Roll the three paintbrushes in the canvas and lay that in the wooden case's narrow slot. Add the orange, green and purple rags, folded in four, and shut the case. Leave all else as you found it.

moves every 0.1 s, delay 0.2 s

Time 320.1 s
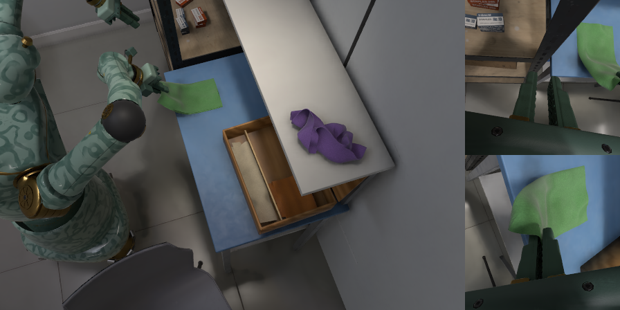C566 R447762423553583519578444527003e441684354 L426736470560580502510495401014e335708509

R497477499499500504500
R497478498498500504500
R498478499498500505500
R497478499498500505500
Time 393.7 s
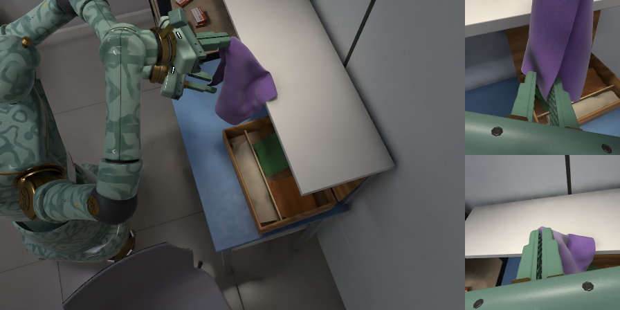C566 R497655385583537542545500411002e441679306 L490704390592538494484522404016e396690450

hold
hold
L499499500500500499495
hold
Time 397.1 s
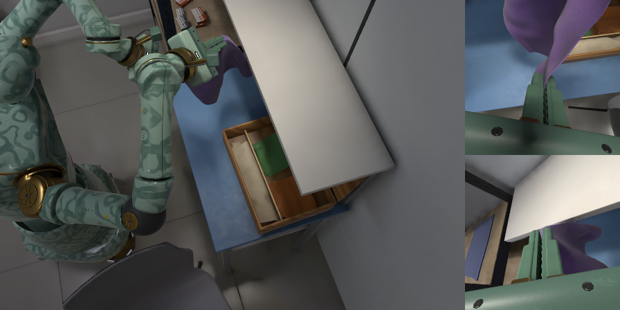C566 R494674400555540574545560434002e453699305 L463709399561579505499507400002e388679453

R495517509506496511500 L482504504498494509500
R495516508506496511500 L483504504498495509500
R495516508507497510500 L482503503498495509500
R495517508507497510500 L483503503497494508500
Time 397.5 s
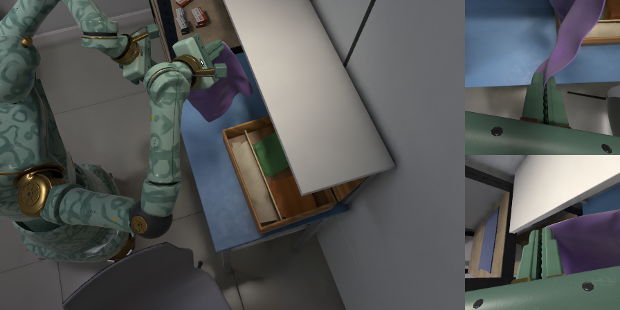C566 R492682404545540580538573443002e455706305 L456711401550586507506504400002e386678454

R497520506506497510500 L488505502498495507500
R499523505505498510500 L492507501498496506500
R500524505504498510500e502515497 L494508500498496506500
R499524505503498510500 L495507500498496506500
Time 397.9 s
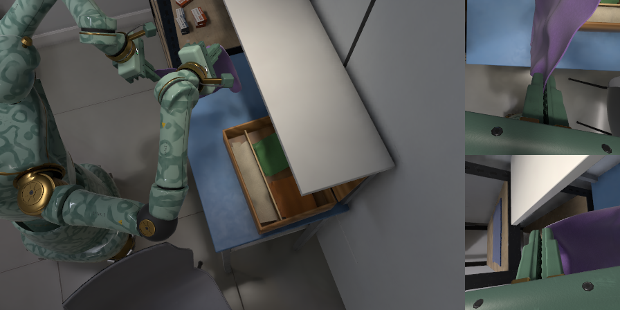C566 R491689407535538586529583452002e457713304 L450712402539592507513502401002e386677454

R499524505503498510500 L495507500499496505500
R499524504503499510500 L495507500499496505500
R500524504504499510500 L494508500498496505500
R500524504504499510500 L494507500498496506500
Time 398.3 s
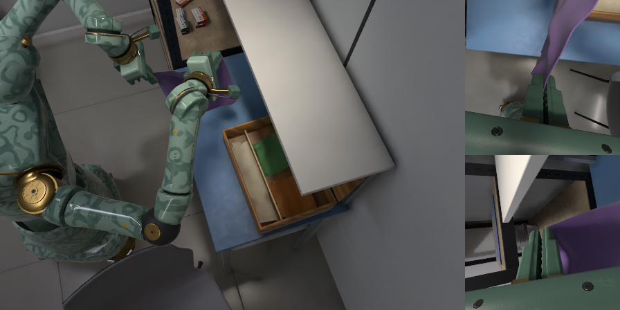C566 R491700409527538588518588457002e458720303 L448716402531595507519501402002e387679454

R500524505504499510500 L495507500498496505500
R499523505503498510500 L495507499499496505500
R499523505503498510500 L494507500498496505500
R500522504503499509500 L495506500498496505500
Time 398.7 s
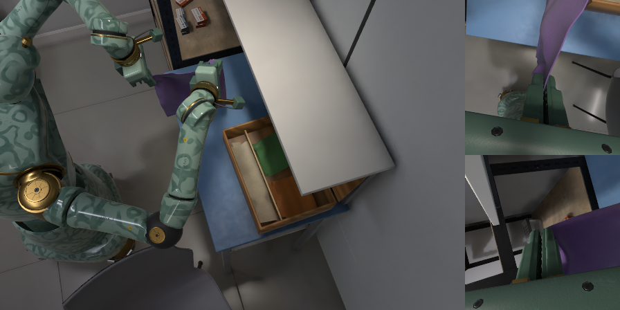C566 R491710411521536591505592462002e458727303 L446719402523597506524500403002e388680454

R500515502502500506500 L497504500499497503500
R500505500501500502500 L498501499
hold
L499499500500500500500
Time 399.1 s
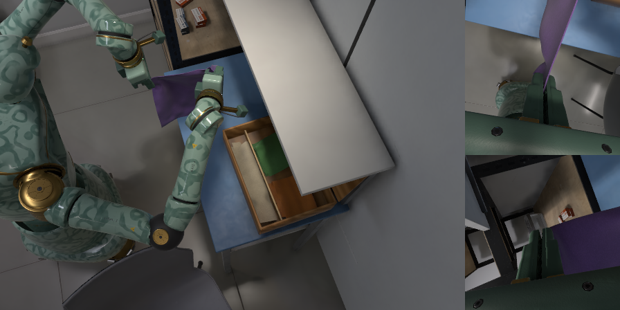C566 R491719413515535593494594466002e458734303 L444722402517599505529500404002e389681453

hold
R499499500
hold
hold
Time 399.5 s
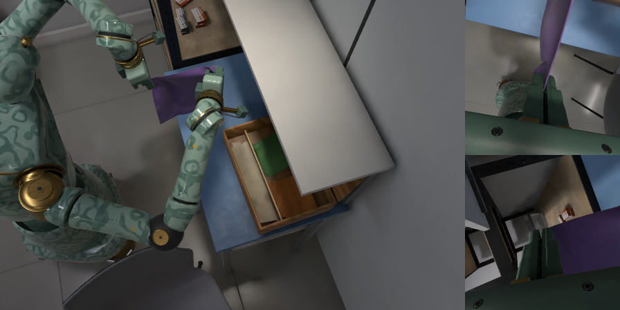C566 R491719413515534593495594466002e458734303 L444722402516599505529500404002e389681453

L499499500
hold
hold
hold
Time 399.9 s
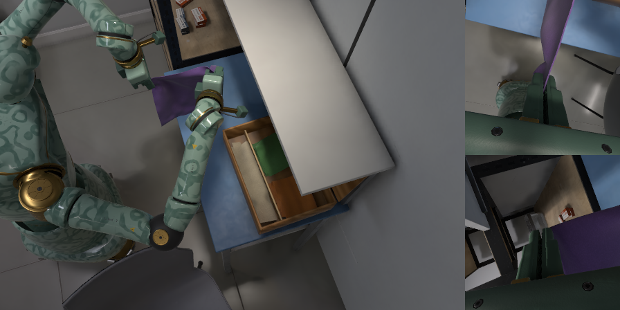C566 R491719413515534593495594466002e458734303 L444722402516599505529500404002e389681453

hold
hold
hold
hold
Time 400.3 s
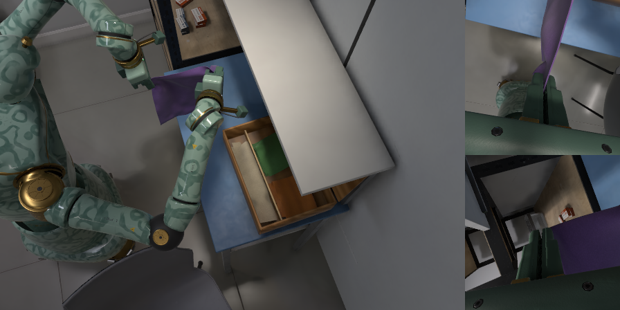C566 R491719413515534593495594466002e458734303 L444722402516599505529500404002e389681453

hold
hold
hold
hold
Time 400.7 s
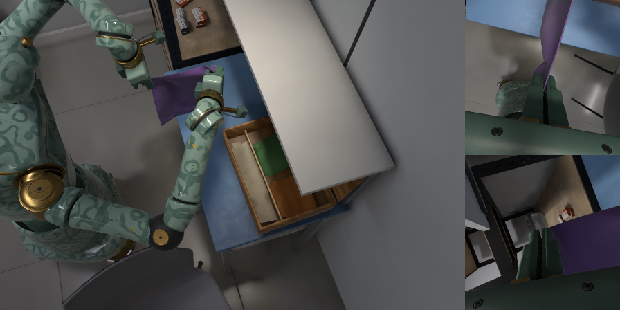C566 R491719413515534593495594466002e458734303 L444722402516599505529500404002e389681453

hold
hold
hold
hold
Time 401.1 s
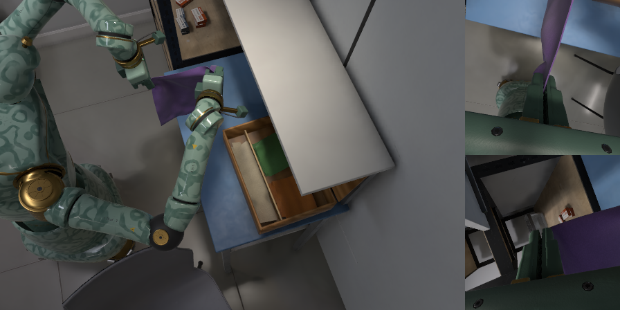C566 R491719413515534593495594466002e458734303 L444722402516599505529500404002e389681453

hold
hold
hold
hold
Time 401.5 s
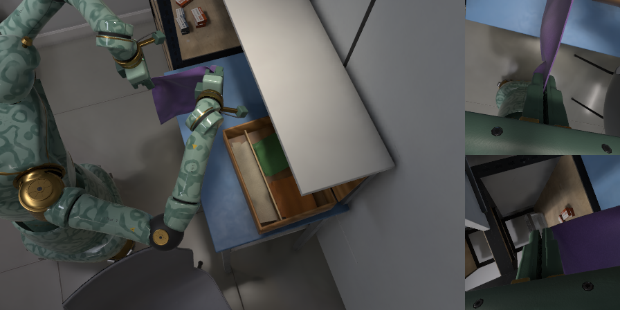C566 R491719413515534593495594466002e458734303 L444722402516599505529500404002e389681453

hold
hold
R505502500501499500500 L504501499
R510504500501498500500 L508503498500500501500
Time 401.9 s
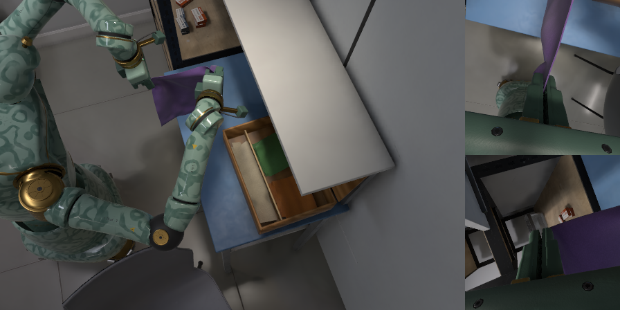C566 R491719413515534593495594466002e458734303 L444722402516599505529500404002e389681453

R513506499501497500500 L511505498
R512505499502498500500 L510505499499500501500
R511505499 L509504498
R511505500501499500500 L509504498500500501500
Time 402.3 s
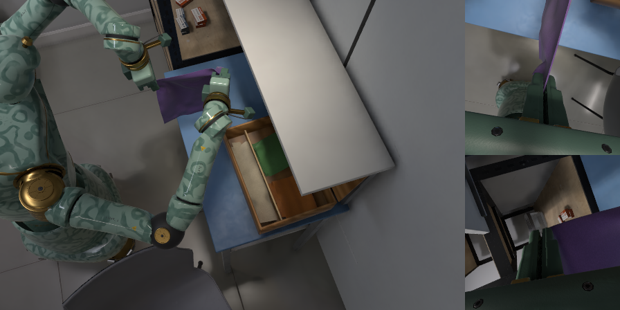C566 R496721412512533594496594467002e458735304 L448723402515599505529500404002e391682451

R511505499501499500500 L509504498500500501500
R510504499501499500500 L509504498
R508503499501499499500 L507503498
R505502500 L504502499500500500500
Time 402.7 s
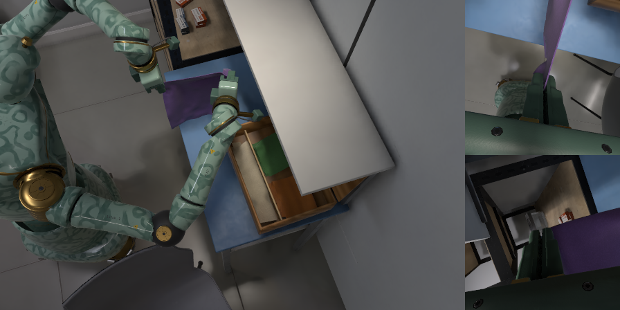C566 R500723412510532594496595469002e459737306 L452725401513599504529500404002e393684448

R504502500500499500500 L503502499
R503501500 L503502499
R502500499500499500500
hold
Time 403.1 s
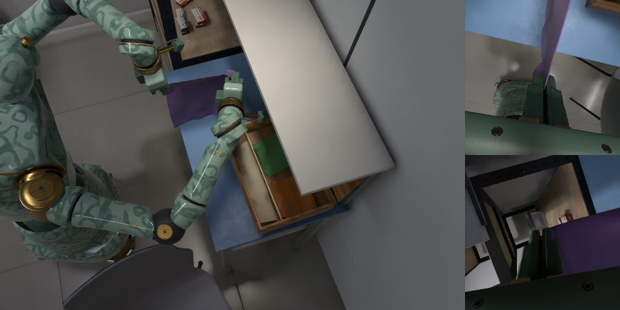C566 R503724412509531595497595469002e459738307 L454727400513599504529500404002e394686446

hold
hold
R499500500 L499499500
hold
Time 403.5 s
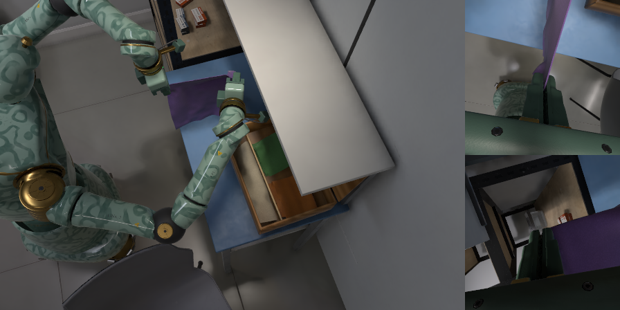C566 R503724412508531595497595469002e459738308 L454727400513599504529500404002e395686446

hold
hold
hold
hold
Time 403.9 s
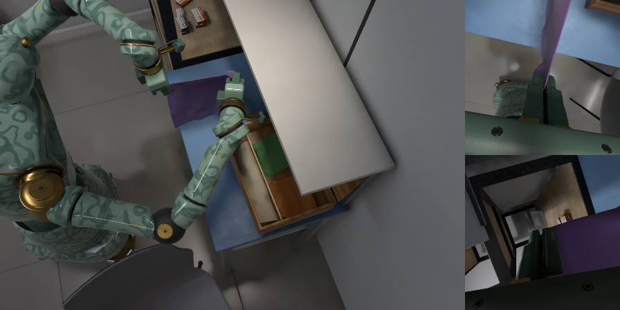C566 R503724412508531595497595469002e459738308 L454727400513599504529500404002e395686446

hold
hold
hold
hold
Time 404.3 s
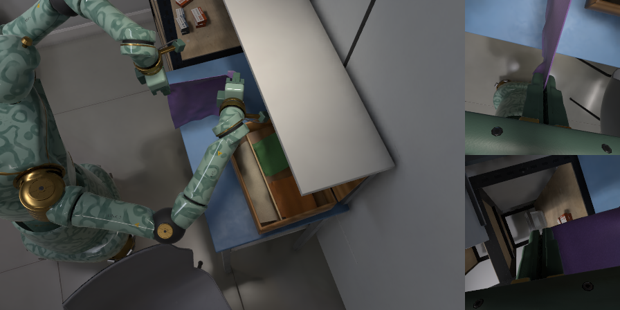C566 R503724412508531595497595469002e459738308 L454727400513599504529500404002e395686446

hold
hold
hold
hold
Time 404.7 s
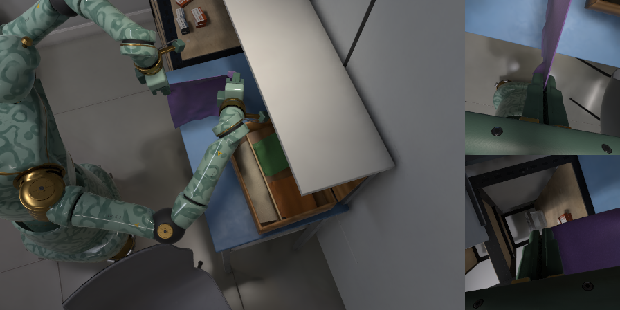C566 R503724412508531595497595469002e459738308 L454727400513599504529500404002e395686446

hold
hold
hold
hold
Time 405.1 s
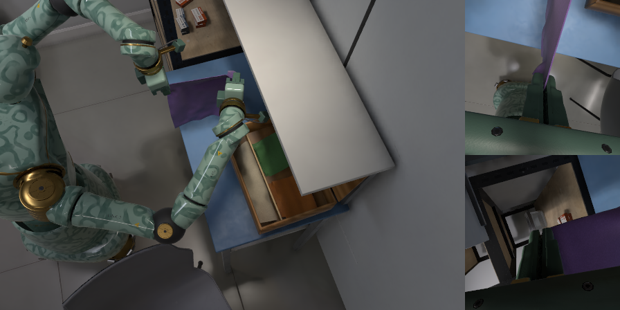C566 R503724412508531595497595469002e459738308 L454727400513599504529500404002e395686446

hold
hold
R497504504499500500500 L497503504
R494509508497499500500 L495508508
R493511511496499500500 L495510511
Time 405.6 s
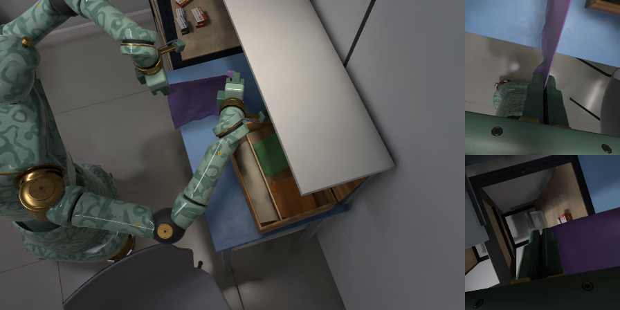C566 R503724412508531595497595469002e459738308 L454727400513599504529500404002e395686446

R493511511496499500500 L495509511
R492512513496499501500 L493510514
R492512517495499500500 L493511517
R493513520494499500500 L493512520
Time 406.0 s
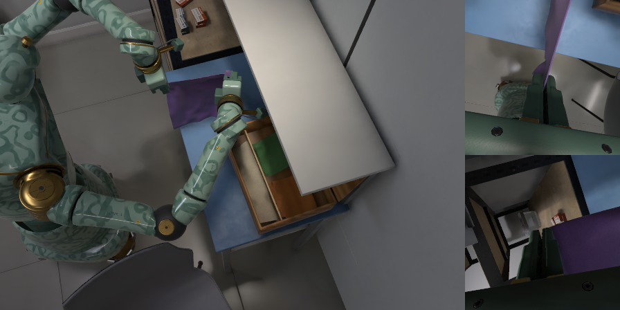C566 R501729416507536593498593464002e459738310 L453731404513599504529500404002e394687452

R492513520494498500500 L493512520
R492513519494499500500 L492512520
R492513519494499500500 L493512520
R492513519494499500500 L493512520
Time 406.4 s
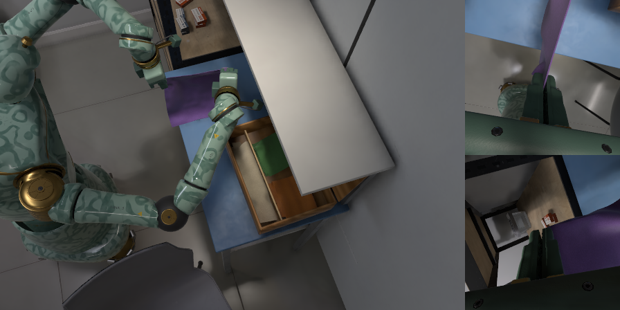C566 R498735424505543590498590457002e461737316 L450736412513599504529500404002e392690461

R493513518494499500500 L493513519
R494514516494499500500 L493513517
R494515514494499500500 L494514515501500501500
R494515513494498500500 L495515513502500501500
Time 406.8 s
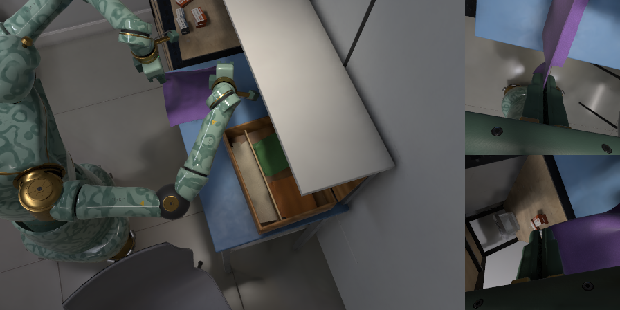C566 R496740432503550586498586450002e461736324 L448741420513599504529500404002e390693469

R494515513494498500500 L495515513
R495515513494499500500 L495515513502500500500
R495514512495499500500 L495514513
R496508507497499500500 L497509508501500501500
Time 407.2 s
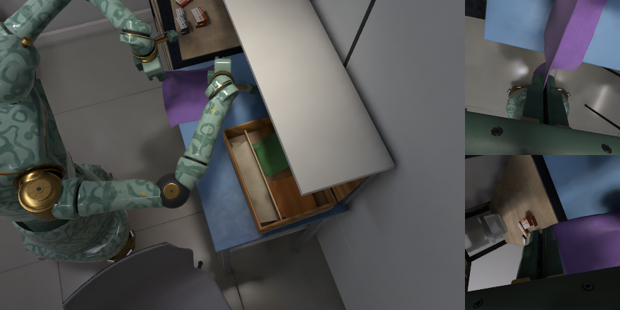C566 R494747438501558582499582442002e461735331 L446748426512599506529502404002e388696474

R498503502
hold
hold
hold
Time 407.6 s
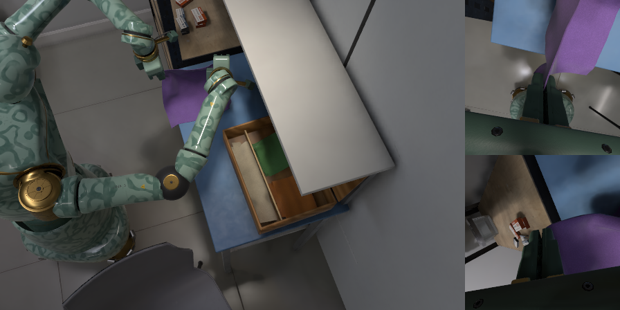C566 R493751441500562579500579438002e460735335 L445752430512599507529503404002e387698477

hold
L499499499
hold
hold
hold
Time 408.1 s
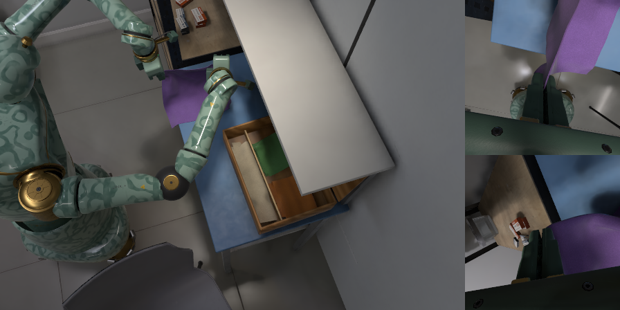C566 R492751441500562579500579438002e460735335 L445752430512599507529503404002e387697477

R498499504500499500500 L498499504
R497499509499498500500 L497499508501500500500
R496499512 L496499511
R496498511499499500500 L496499511501499500500
R496498510500498500500 L496499511502499500500
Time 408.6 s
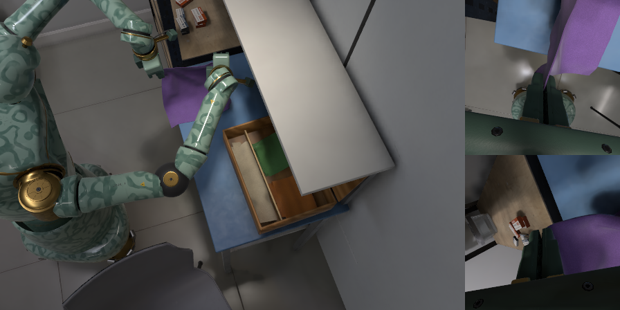C566 R492751444498562578501578438002e460734337 L444752432512599508529504404002e386697478

R496499511 L496500510
R496499511499498500500 L496500510501500501500
R496499511 L496499510501500501500
hold
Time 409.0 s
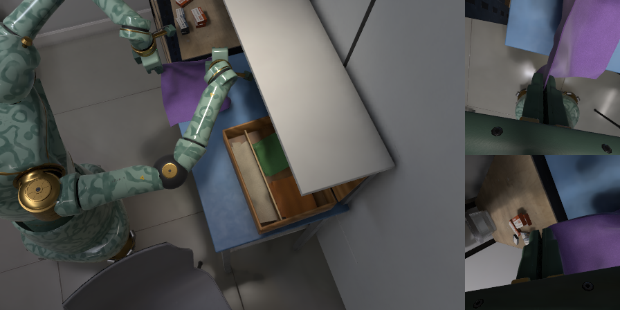C566 R491751448497562578502578438002e459733342 L443752437511599510530506405002e384697480

R498499502500500499500 L499499502
hold
hold
R500499499
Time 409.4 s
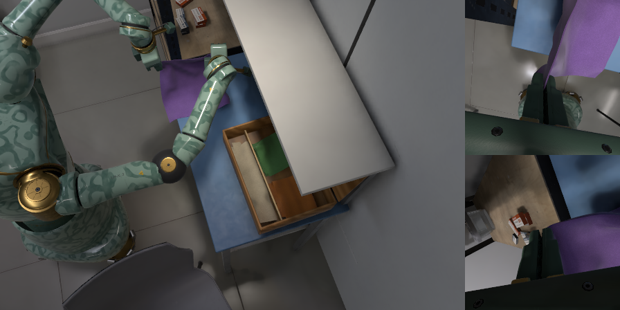C566 R490751451496563578503578437002e458732346 L442752439511599510529507405002e383697482

hold
hold
hold
R499506500498499500500 L499506499502500500500
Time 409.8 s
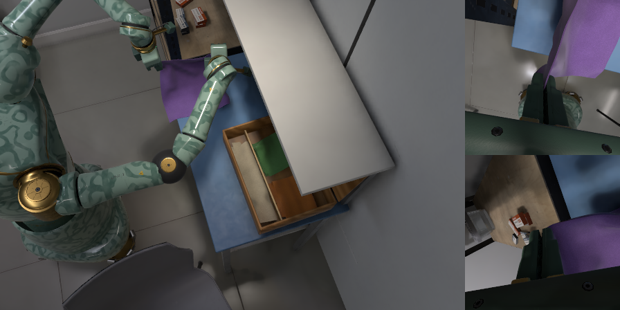C566 R490751451496563578503578437002e458732346 L442752439511599510529507405002e383697482

R499513499495499500500 L499514499504500501500
R499518499494499500500 L500518500505500501500
R499517499494499499500 L500518500505500501500
R500519496493499499500 L500520495505500502500
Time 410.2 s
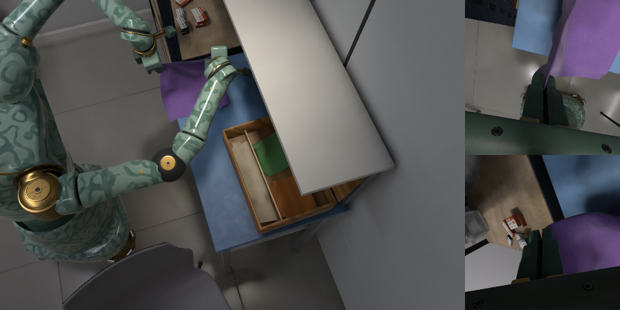C566 R490754450495566575504575434002e458732347 L442756439510599514529511405002e384697481

R502520492493500499500 L501521490506500502500
R504518488494499499500 L504519486507500502500
R504514486495499500500 L505515484507500502500
R504511485496499500500 L505512483507500502500
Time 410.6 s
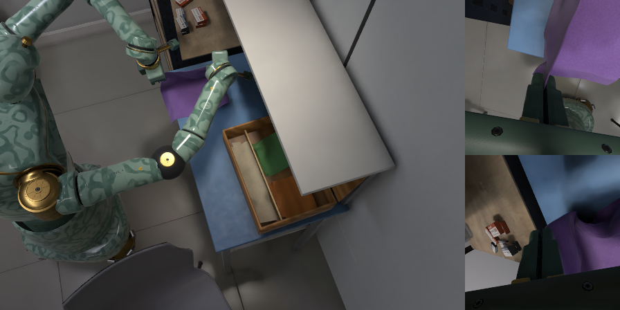C566 R491763448495573568505568427002e457733349 L443764436507597522529519406002e388700477

R504511485496499499500 L504511483507500502500
R503511486496499499500 L504511484507500502500
R503511487496499500500 L504510485507500501500
R503510487496499500500 L504509486506500501500
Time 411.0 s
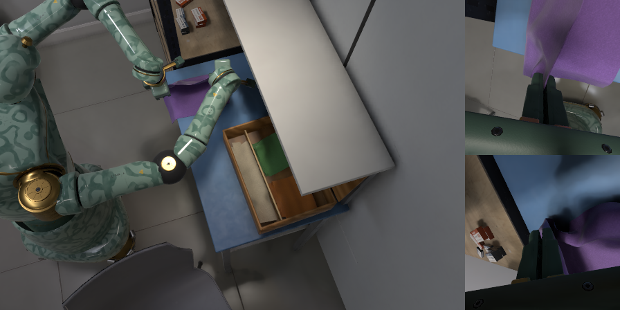C566 R492768442495577564507564423002e458734346 L445770430504595532528529409002e396701466

R503510488496499500500 L503509486506500502500
R503510488496499499500 L503509486506500502500
R504510488496499499500 L503509487506500502500
R503508489497499499500 L503507489505500501500
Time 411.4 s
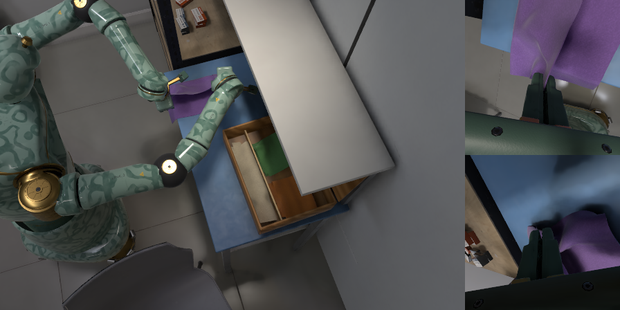C566 R494773437494580559508560420002e459734344 L447774424501592540527538412002e401703456

R502507491497499500500 L503506491504501501500
R501506492 L502505492503500500500
R501506493498499500500 L502505492503500500500
R502506493 L502505492503500501500
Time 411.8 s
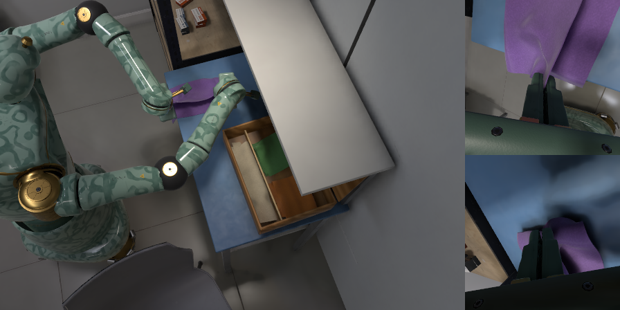C566 R495776433493583556509556418002e459735342 L448777419500589546526545414002e404705447

R502505493 L502505492503500501500
R501503495499500499500
hold
hold
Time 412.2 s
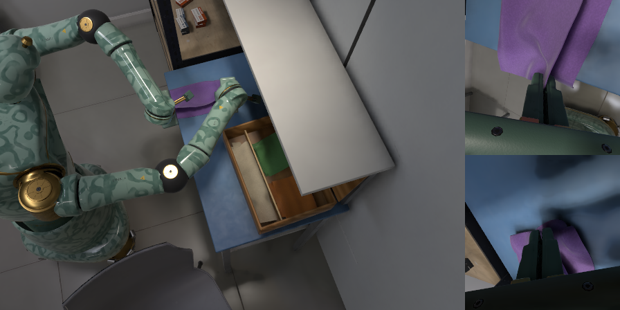C566 R496779430493584555510555417002e459736341 L449780416499587550526548416002e405707441

hold
hold
hold
hold
hold
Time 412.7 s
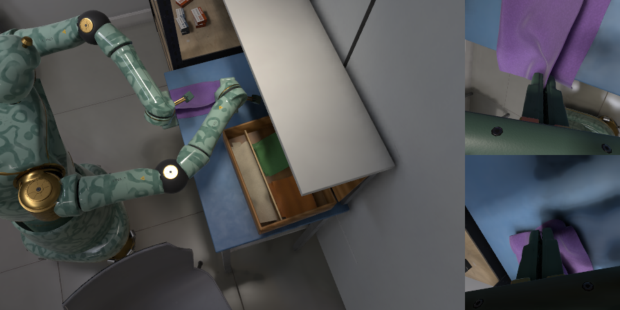C566 R496779430494584554510554417002e459736340 L449780416499587550526548416002e405707440

R500499501
hold
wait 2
R500500498500500500510 L499500499500500500510
R500500498500500500508 L499500499500500500508
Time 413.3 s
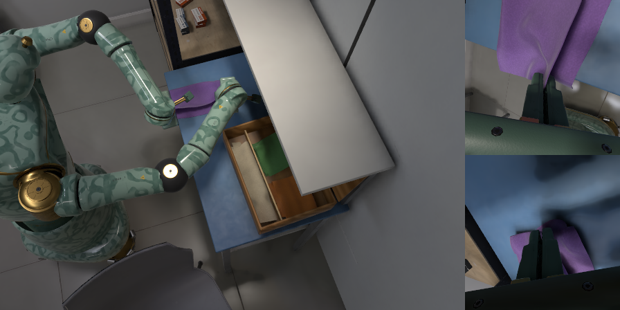C566 R496779431494584554510554417002e459736341 L449780416499587550526548416002e405707440

R500499498
R500499499500500500504 L500499499
R500499499
R500498498 L500498499
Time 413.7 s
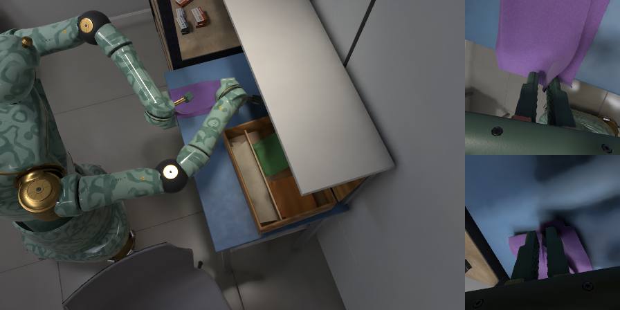C566 R497779430494584554510554417010e459736340 L449780416499587550526548416012e405707440

R501494495 L500494496500500500504
R502489492 L500489492
R502487490 L500487490
R502487490 L500487490
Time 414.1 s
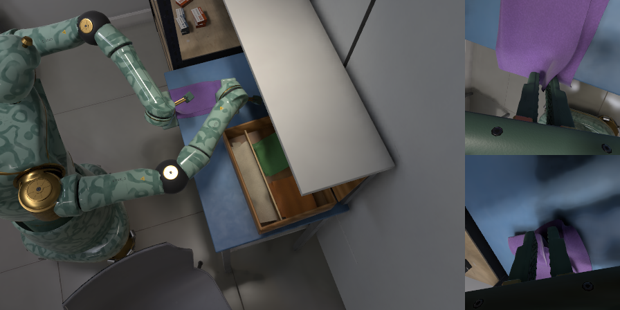C566 R497778429494584554510554417014e460735340 L449779415499587550526548416014e405707439

R503487490 L500487490
R502487491 L500488491
R501492494 L499492494
R500497498
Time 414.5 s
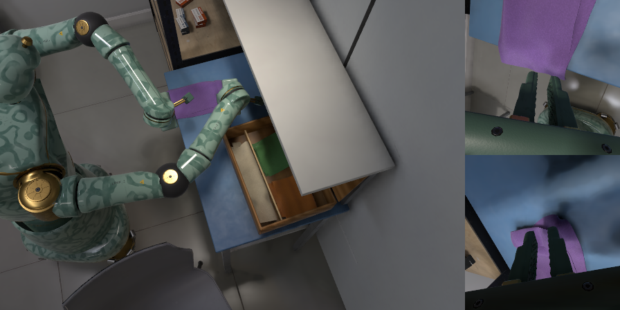C566 R498773425494584554510554417014e460733336 L449774411499587550526548416014e405704436

L500499500
hold
hold
R494493499499495494504 L493491508498501497500
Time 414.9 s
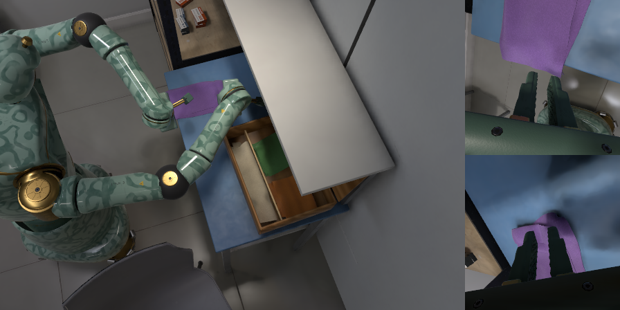C566 R499772423494584554510554417014e461732335 L449772410499587550526548416014e404703434

R488487499499490489508 L487483517495502493500
R485482500498487486500 L483478522493503491500
R485483500498487486504 L483478522493503492500
R486484499498487486500 L484478521493502493500
